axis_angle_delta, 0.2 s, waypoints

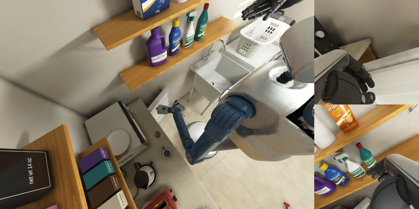R 407 -265 1682, 23 83 -51, 89 -39 -25, 136, tips 21 -16 175, 30 149 177, 6 149 178, -18 150 173, -40 147 146. L 561 367 858, 26 3 -96, -74 -64 -22, 9, tips 22 -51 177, 34 -81 178, 9 -81 177, -14 -57 93, -31 -55 85. Camera 96 606 2054, 42 -18 -89, -56 -82 -10

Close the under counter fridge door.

right position: -0.1 0.0 0.1; rotation: -0.10 -0.88 0.46 0.1; thumb: 0.0 0.0 0.0; index: 0.0 0.0 0.0; middle: 0.0 0.0 0.0; ring: 0.0 0.0 0.0; little: 0.0 0.0 0.0
left position: 5.5 0.1 1.6; rotation: 0.36 0.74 -0.57 8.4; gripper: 0.9; thumb: 0.0 0.0 0.0; ring: 0.0 0.0 0.0; little: 0.0 0.0 0.0
